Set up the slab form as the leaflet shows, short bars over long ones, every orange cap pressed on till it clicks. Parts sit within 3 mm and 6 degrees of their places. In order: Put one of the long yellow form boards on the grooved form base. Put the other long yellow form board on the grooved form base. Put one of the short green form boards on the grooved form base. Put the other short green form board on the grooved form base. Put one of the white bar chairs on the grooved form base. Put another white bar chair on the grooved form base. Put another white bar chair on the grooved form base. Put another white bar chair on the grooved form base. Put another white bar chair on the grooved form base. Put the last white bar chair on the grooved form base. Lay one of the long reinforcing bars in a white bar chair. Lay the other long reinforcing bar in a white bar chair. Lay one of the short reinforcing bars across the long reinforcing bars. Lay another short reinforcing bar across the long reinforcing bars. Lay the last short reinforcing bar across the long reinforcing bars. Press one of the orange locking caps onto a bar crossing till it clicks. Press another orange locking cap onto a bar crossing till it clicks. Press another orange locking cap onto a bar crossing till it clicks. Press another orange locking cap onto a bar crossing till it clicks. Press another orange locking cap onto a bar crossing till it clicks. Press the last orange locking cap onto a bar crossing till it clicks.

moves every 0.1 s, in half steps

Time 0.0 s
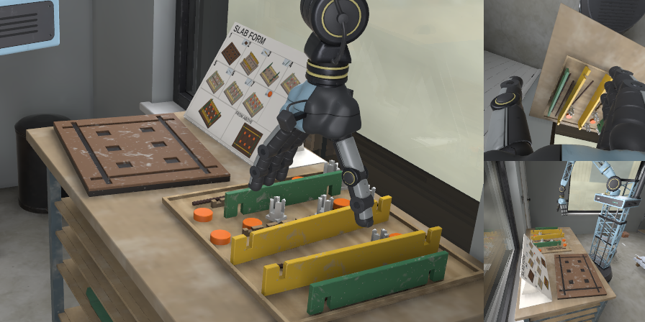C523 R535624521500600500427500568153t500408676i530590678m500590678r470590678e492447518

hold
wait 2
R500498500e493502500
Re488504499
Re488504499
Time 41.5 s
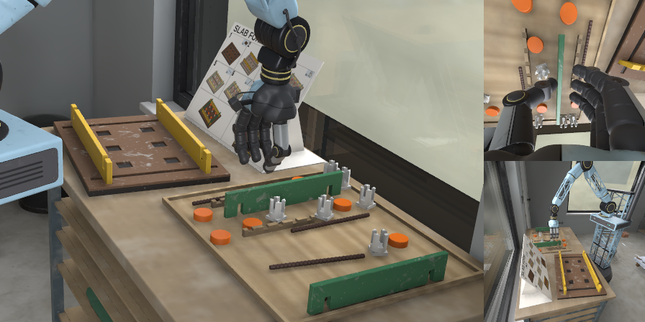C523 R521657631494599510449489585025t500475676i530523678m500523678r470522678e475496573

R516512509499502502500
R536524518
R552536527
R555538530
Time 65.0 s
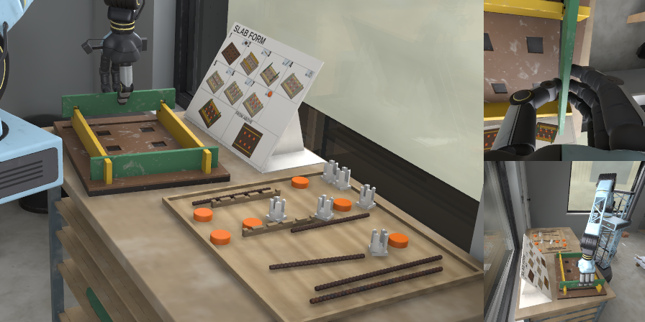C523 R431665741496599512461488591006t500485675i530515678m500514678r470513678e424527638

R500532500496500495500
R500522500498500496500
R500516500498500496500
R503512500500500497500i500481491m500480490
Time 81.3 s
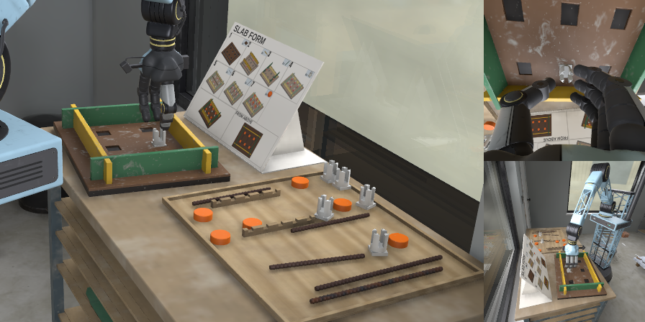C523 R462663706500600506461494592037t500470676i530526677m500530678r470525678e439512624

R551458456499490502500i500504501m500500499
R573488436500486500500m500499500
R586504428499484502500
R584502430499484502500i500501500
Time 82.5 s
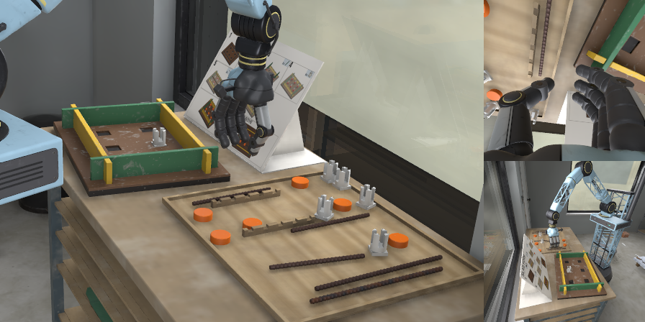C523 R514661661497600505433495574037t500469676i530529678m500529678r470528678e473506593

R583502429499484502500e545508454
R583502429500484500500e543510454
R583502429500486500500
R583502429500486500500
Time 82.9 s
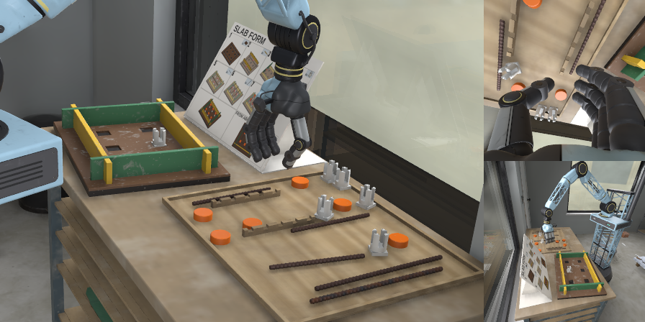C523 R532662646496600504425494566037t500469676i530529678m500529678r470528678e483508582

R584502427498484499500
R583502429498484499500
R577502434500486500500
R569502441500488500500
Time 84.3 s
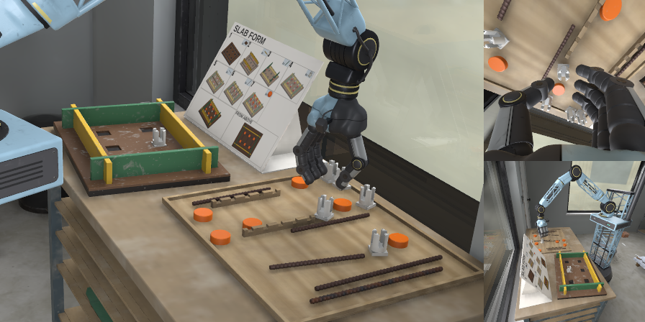C523 R556662626495600503416495553037t500469676i530529678m500529678r470528678e495515566

R500504500
R499520502
R498538503502502501500
R500546503
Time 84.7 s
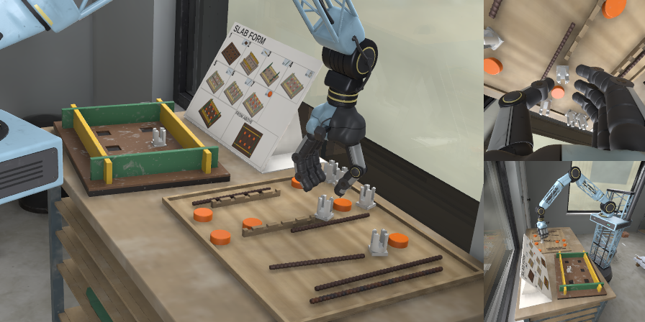C523 R555668627495600503416494554037t500469676i530529678m500529678r470528678e497518567

R502544501
R499538502
R499532502
R500520500
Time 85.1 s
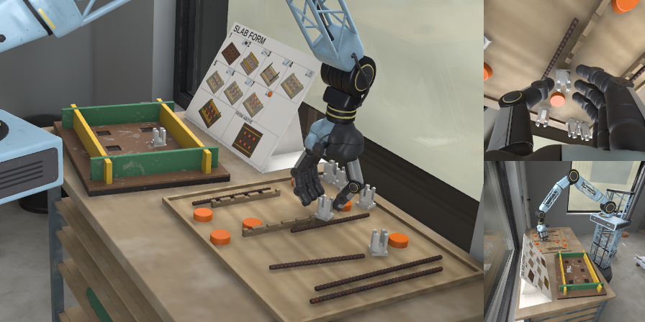C523 R555676627495600503416494554037t500469676i530529678m500529678r470528678e500523568

hold
hold
hold
Rt500502500i500498500m500498500r500498500
Rt500506500i500495500m500495500r500495500
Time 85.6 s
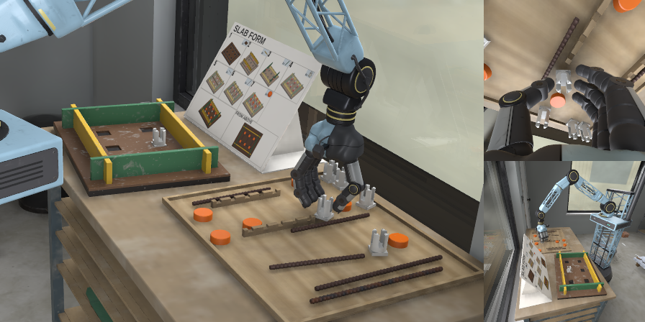C523 R555676627495600503416494554036t500470676i530528678m500528678r470528678e500524569

Rt500509500i500492500m500492500r500492500
Rt500505500i500495500m500495500r500495500
Rt500505500i500495500m500495500r500495500
Rt500501500i500499500m500499500r500499500
Rt500513495i500494498m500493498r500494498
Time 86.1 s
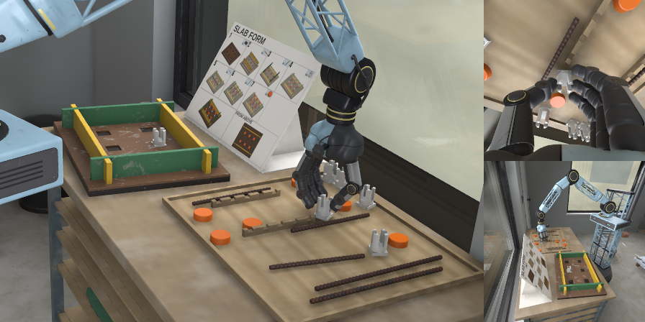C523 R555676627495600503416494554025t500475676i530521678m500523679r470520678e500524569

Rt500524489i500489496m500487495r500489496
Rt500529486i500486495m500482494r500486495
Rt500524488m500479492
Rt500519492i500494498m500473491
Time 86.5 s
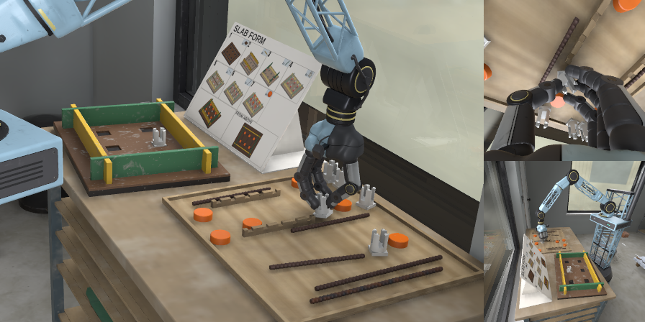C523 R555676627495600503416494554020t500487672i530508673m500530680r470508673e500524569

Rt500514495i500499500m500473491r500499500
Rt500511496i500501501m500477493r500501501
R498496499t500507498i500504502m500480494r500504502
R498478499t500504499i500505502m500481495r500505502
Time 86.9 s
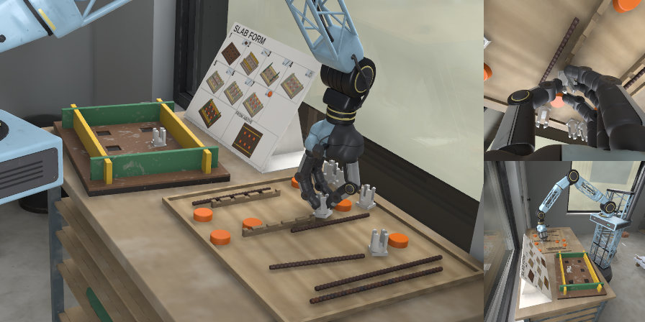C523 R555676627495600503416494554021t500485673i530508674m500529680r470508674e500523569

R500458500t500502499i500505502m500483495r500505502
R500440500t500502500i500505502m500485496r500505502
R496432502t500502499i500504501m500487496
R479428512500502500500t500503499i500503501m500486496r500503501
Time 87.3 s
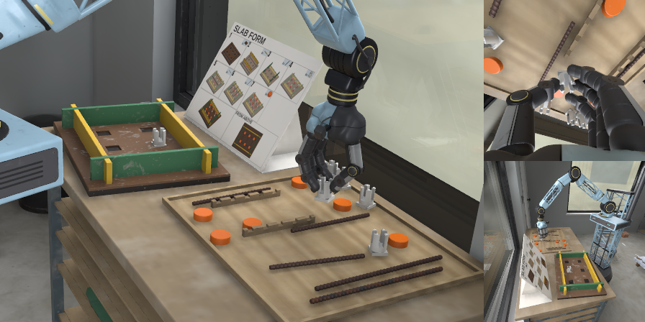C523 R555664627495600504416494554022t500481675i530514676m500526679r470513676e496516566

R457432523500506500500t500503499m500489497
R432458540499510502500t500505498m500487496
R414488552499512502500t500507498m500487496r500499500
R405504557500512500500t500509497i500499500m500486496
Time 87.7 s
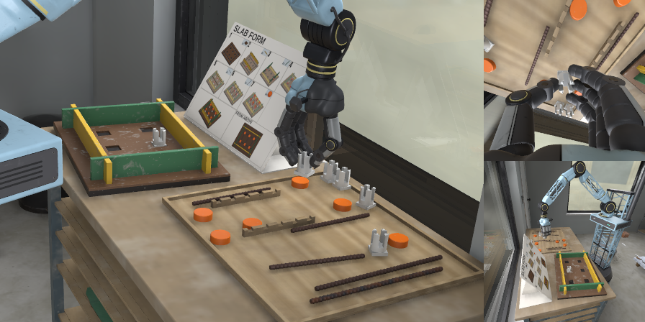C523 R542655635495600504420494560022t500479676i530515677m500524679r470515677e487507570

R403500556500512500500
R404500555499514502500i500498500r500499500
R406502556500514503500i500499500m500488496
R403502556502514501500t500507498
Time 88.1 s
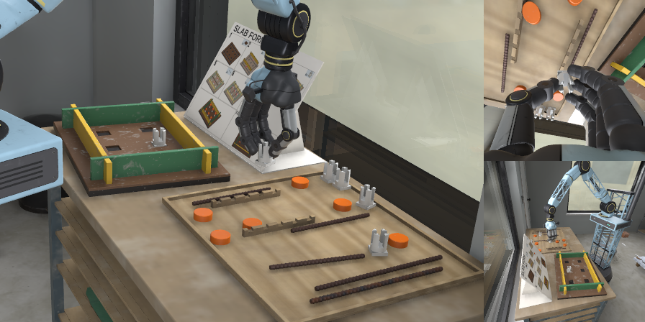C523 R521656647495600504427494568022t500480676i530514677m500525679r470513676e478502579

R404500555500514500500t500506498i500501500m500489496r500501500e445480549
R404500555500512500500t500505498
R405502557500512500500t500504499i500502501m500490497r500502501
R406500556500514500500i500501500r500501500
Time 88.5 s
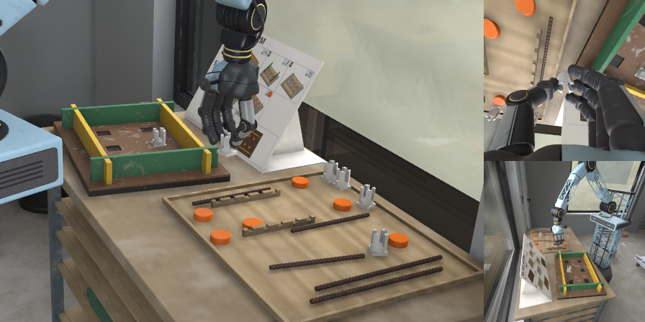C523 R500656659496600505434494575022t500479676i530515677m500524679r470514677e466498589

R404500555502514501500t500507498m500487496
R404502555500512503500
R404502555499512502500t500507498m500488497
R403502556500514500500m500488496
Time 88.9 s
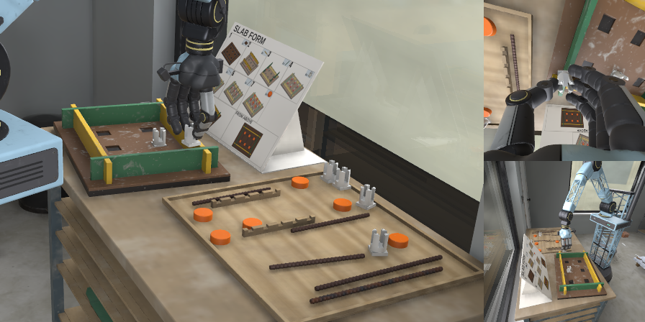C523 R479656670496600505442494581022t500479676i530515677m500524679r470515677e455497599

R403500556500514500500
R406500553502514501500
R404500555502512501500m500489497
R404500555500512500500
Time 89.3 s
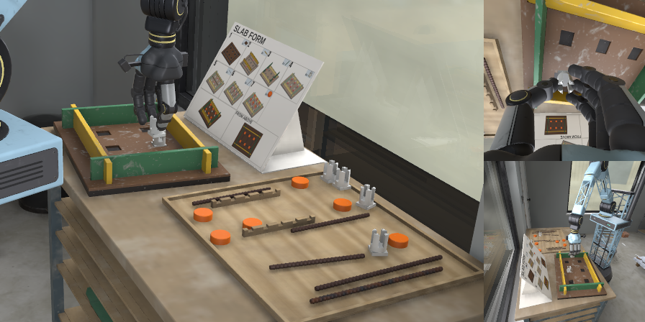C523 R458656682496600506451493587022t500479676i530515677m500524679r470515677e442497608

R406502556500514500500
R408508552500514500500
R415516550502512501500e437516543
R437534536502510501500t500506498m500490497e453524542
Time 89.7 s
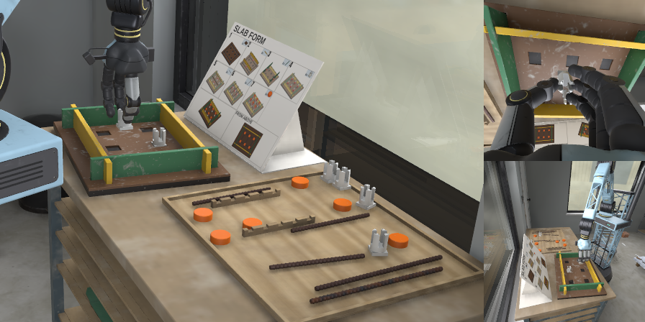C523 R439658694497600506460494591022t500479676i530515677m500524679r470515677e428499617

R459548523e478532538
R483550510e496532529
R495540504e503524520
R498522499e505514511
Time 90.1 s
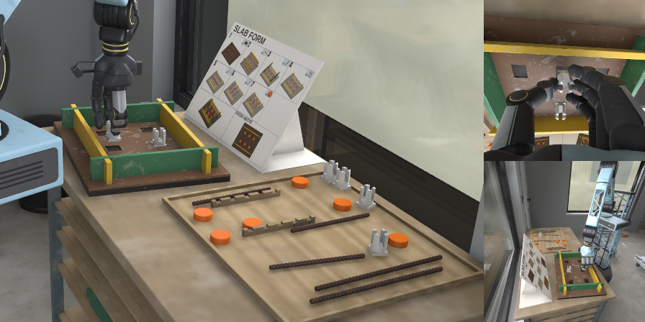C523 R433668697497600506462493592022t500479676i530515677m500524679r470515677e426506624

Re502504504
R501500498
hold
hold
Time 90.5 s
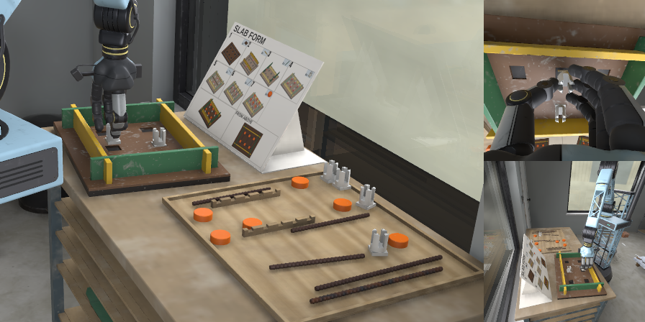C523 R433669697497600506462493592022t500479676i530515677m500524679r470515677e426506624

R503500495502502501500
R504500491503502502500
R504506491
R502514497
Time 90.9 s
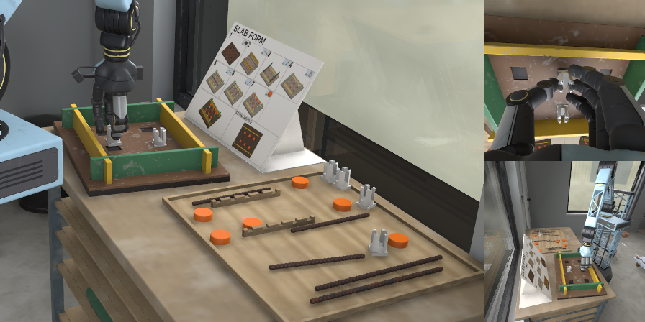C523 R434670695496600508463491592022t500479676i530515677m500524679r470515677e427506623

R502518501
R502516501
R500512500
R500510500
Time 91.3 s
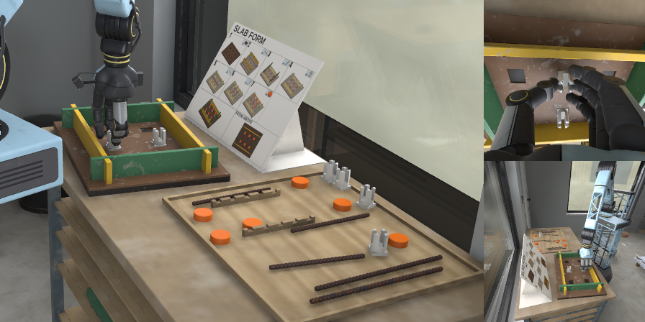C523 R434673695496600508462491592022t500479676i530515677m500524679r470515677e428508625

R500508500
R500506500
R501504498
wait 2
R500502500t500504499m500492498
R500498500t500501499m500497499
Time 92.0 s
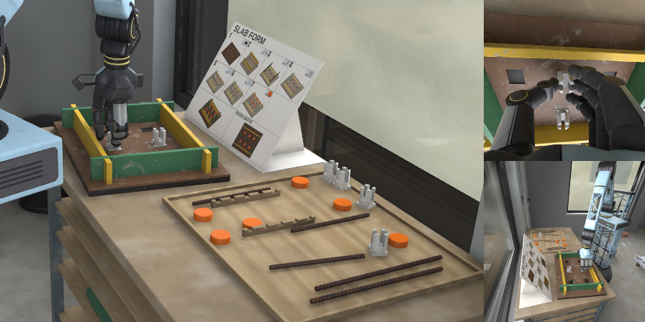C523 R434674696496600508463491592022t500479676i530515677m500524679r470515677e428509625

Rt500499500m500501500
R501498498i500501500r500501500
R500496500t500499500i500502500m500501500r500502500
R500492500t500499500m500501500
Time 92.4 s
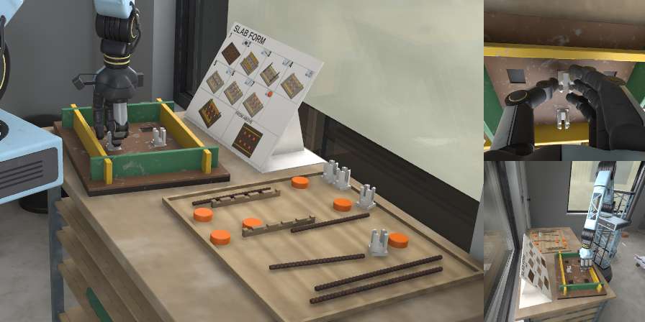C523 R434674695496600508463491592025t500478676i530516677m500526679r470515677e428508625

R500476500t500497500i500504500m500503500r500504500
R502456497t500492500i500508501m500506500r500508501
R512436494t500492500i500510501m500506499r500511501
R528432488i500509501m500503499r500509501
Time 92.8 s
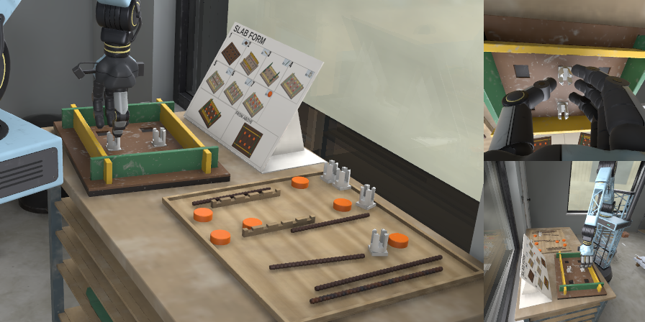C523 R435665695496600508463491592036t500472676i530523677m500531679r470523677e428503620

R560456479500496500500m500499499
R588486467497492500500
R600502463497492500500m500497499r500501500
R602504465500492500500m500498500r500501500
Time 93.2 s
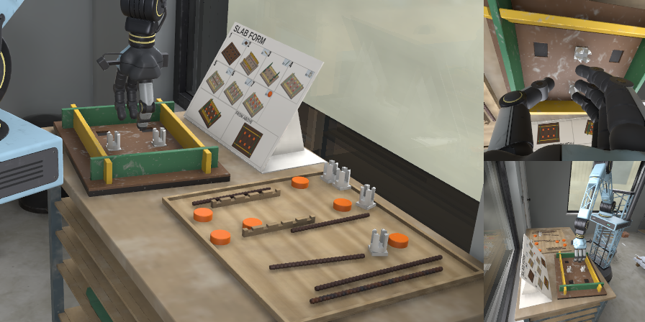C523 R451659689496600507459492591038t500469676i530528678m500530678r470528678e437500613

R600502463500492500500
R601502462500492500500
R600502463500492500500
R600502463498492499500
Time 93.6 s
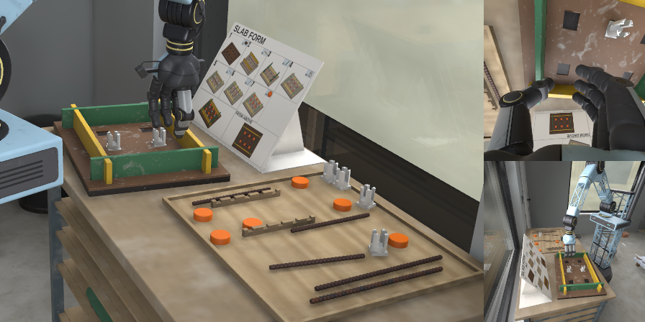C523 R473660681495600507453492588037t500469676i530528678m500529678r470529678e451501607

R600502463498492499500
R600502463500494500500
R600500463500494500500
R600500463498492499500
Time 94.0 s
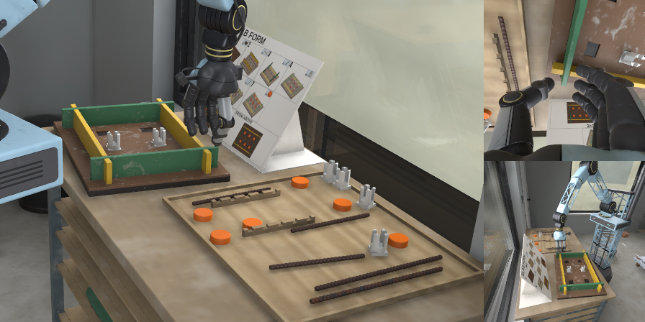C523 R495660674495600506448492585037t500469676i530528678m500529678r470529678e464504600

R600502463500492497500
R600502463501492498500
R598502462500492500500
R600500463500492500500
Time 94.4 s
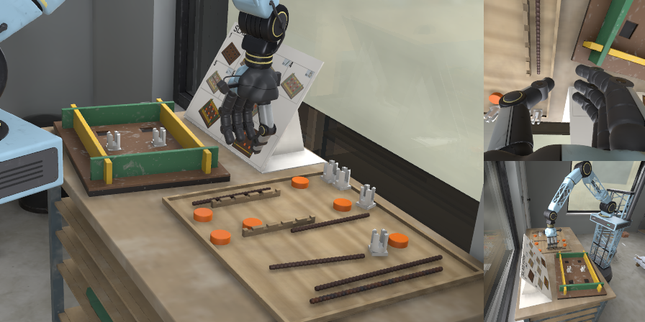C523 R517661666495600506443493582037t500469676i530528678m500529678r470529678e475509593

R600502463498494499500
R600502463500494497500
R597502464501492498500
R598500462500492500500
